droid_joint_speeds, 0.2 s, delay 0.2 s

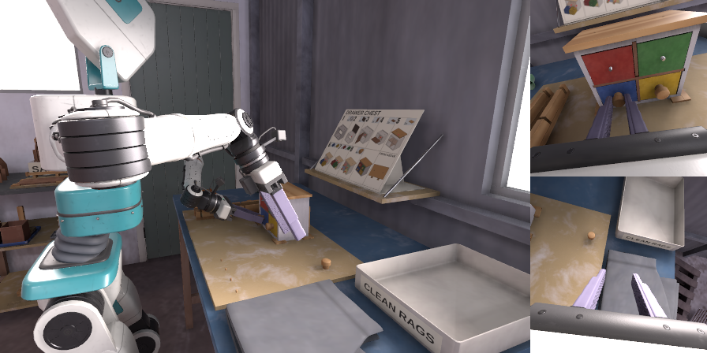R joints 103 79 -100 129 -112 80 50, 450 -363 183, 45 -14 -88, 0 -99 16, 55. L joints 70 20 -116 111 -3 -92 -69, 521 62 54, 91 3 -42, 0 -100 -6, 25. Torso joints 367. Base. Camera 168 -932 448, 35 91 -22, 93 -36 0

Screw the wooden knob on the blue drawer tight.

[0.00, 0.00, 0.00, 0.01, 0.00, 0.00, 0.01, 0.57, -0.03, -0.63, -0.33, -0.65, 0.36, -0.49, -0.98, 0.85, 0.001, 0.000, 0.000, 0.00]
